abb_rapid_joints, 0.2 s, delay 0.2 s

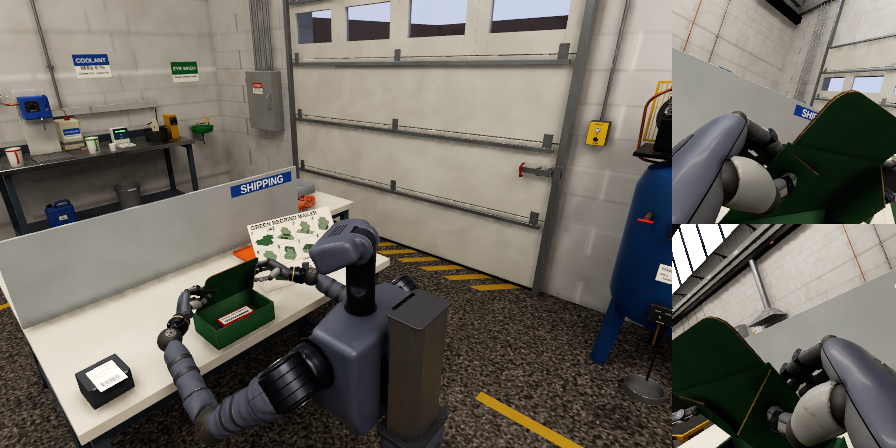R joints 36 27 -20 82 116 -31 -19, 678 -128 968, 26 94 -20, 80 -10 59, 22, tips 15 32 123, 21 69 126, 4 70 125, -13 71 121, -28 69 109. L joints 42 15 -15 73 103 -43 -18, 690 65 973, 13 -96 -24, -81 4 -59, 2, tips 15 -43 122, 21 -60 124, 5 -60 124, -12 -63 121, -28 -60 109. Torso joints 580. Base. Camera -480 652 1739, 63 -68 -38, -74 -67 -2
T_ROB_R: MoveAbsJ [35.9,27.4,-20.1,81.9,115.9,-30.6,-19.2], vmax, fine, tool0;
T_ROB_R: g_MoveTo 22.1;
T_ROB_R: Set_thumb [14.7,32.4,123.1];
T_ROB_R: Set_index [21.2,69.4,125.8];
T_ROB_R: Set_middle [4.2,69.6,125.3];
T_ROB_R: Set_ring [-12.6,70.8,120.9];
T_ROB_R: Set_little [-27.9,68.7,109.5];
T_ROB_L: MoveAbsJ [41.6,14.8,-14.7,73.2,103.2,-43.5,-17.7], vmax, fine, tool0;
T_ROB_L: g_MoveTo 2.0;
T_ROB_L: Set_thumb [15.0,-43.0,122.2];
T_ROB_L: Set_index [21.2,-60.1,124.5];
T_ROB_L: Set_middle [4.6,-60.0,123.7];
T_ROB_L: Set_ring [-12.2,-62.6,120.8];
T_ROB_L: Set_little [-28.0,-59.9,109.0];
Set_torso [580.2];
Set_base [0.0,0.0,0.0];

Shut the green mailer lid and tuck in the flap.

T_ROB_R: MoveAbsJ [35.4,34.7,-20.3,87.8,114.3,-27.4,-10.2], vmax, fine, tool0;
T_ROB_R: g_MoveTo 42.5;
T_ROB_R: Set_thumb [14.8,18.8,124.9];
T_ROB_R: Set_index [21.2,75.3,125.5];
T_ROB_R: Set_middle [4.2,74.0,125.3];
T_ROB_R: Set_ring [-12.6,74.3,121.9];
T_ROB_R: Set_little [-27.9,76.9,109.5];
T_ROB_L: MoveAbsJ [41.6,14.8,-14.7,72.9,103.3,-43.6,-17.9], vmax, fine, tool0;
T_ROB_L: g_MoveTo 0.2;
T_ROB_L: Set_thumb [15.0,-54.7,116.8];
T_ROB_L: Set_index [20.3,-46.8,119.5];
T_ROB_L: Set_middle [4.7,-55.7,121.9];
T_ROB_L: Set_ring [-12.2,-62.5,120.8];
T_ROB_L: Set_little [-28.0,-59.8,109.0];
